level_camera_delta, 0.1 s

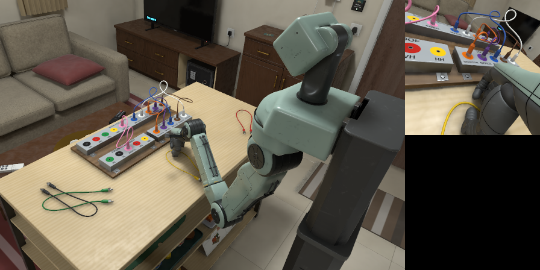R -53 934 1165, -18 98 1, -22 -5 98, 10, tips 23 36 128, 24 78 131, 8 52 89, -13 48 79. Base. Camera 931, 5 58 81, 100 -9 0

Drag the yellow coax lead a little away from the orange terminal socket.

R500505501500500500494t499504501i500495500m500500500r500500500 B500500500
